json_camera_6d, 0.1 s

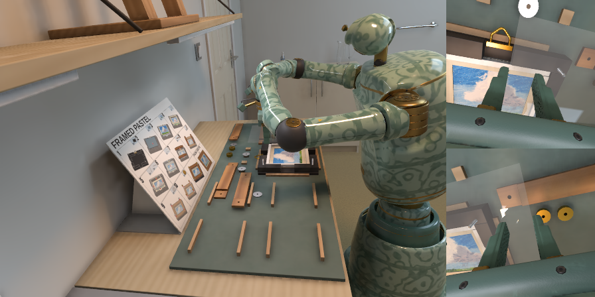R 187 -102 1310, 6 95 30, 20 -31 93, 33. L 162 -39 1178, 11 87 48, 17 -49 85, 33. Base. Camera 531, -10 -91 -40
{"right": {"position": [0.187, -0.102, 1.310], "rotation": [-0.977, -0.010, 0.212, 0.204, -0.309, 0.929], "gripper": 0.033}, "left": {"position": [0.162, -0.039, 1.178], "rotation": [-0.978, 0.013, 0.207, 0.174, -0.490, 0.854], "gripper": 0.033}, "base": [0.000, 0.000, 0.000]}

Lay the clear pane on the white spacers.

{"right": {"position": [0.203, -0.086, 1.268], "rotation": [-0.978, -0.002, 0.207, 0.199, -0.283, 0.938], "gripper": 0.030}, "left": {"position": [0.182, -0.028, 1.144], "rotation": [-0.976, 0.020, 0.215, 0.176, -0.501, 0.847], "gripper": 0.030}, "base": [0.000, 0.000, 0.000]}
